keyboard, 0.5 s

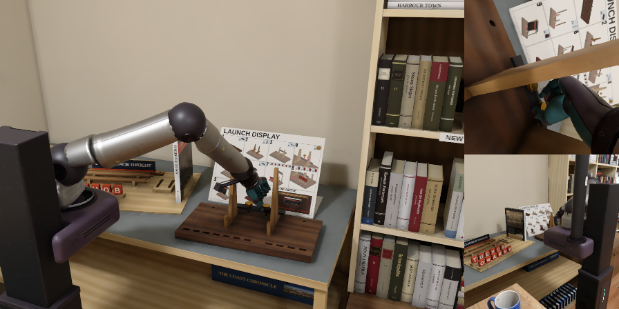R 100 736 1419, 44 90 0, -1 0 100, 13, tips 18 28 123, 16 69 125, 6 44 74, -10 40 67, -22 39 60. Base. Camera 802, 0 36 93, 100 1 0

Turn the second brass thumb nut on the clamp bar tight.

> d3 s2 i1 q18 l4 z6 thumb -2 -4 1
